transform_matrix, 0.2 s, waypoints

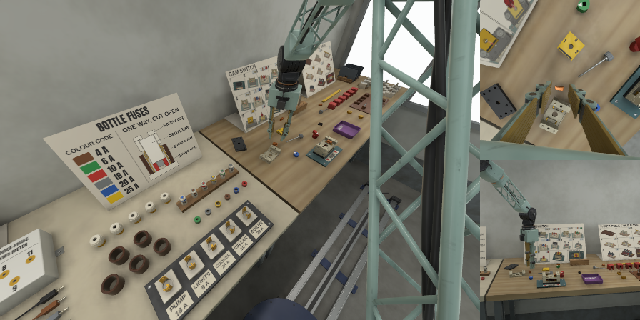R 766 306 62, 0 -1 -100, -2 -100 1, 43. Base. Camera 55 238 602, 65 24 -72, 35 -94 0
matrix: 1.000 -0.017 -0.004 0.766 -0.017 -1.000 -0.006 0.306 -0.004 0.006 -1.000 0.062; gripper: 0.043
base: 0.000 0.000 0.000

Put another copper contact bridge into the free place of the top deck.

matrix: 1.000 -0.020 -0.005 0.767 -0.020 -1.000 0.000 0.306 -0.005 0.000 -1.000 0.058
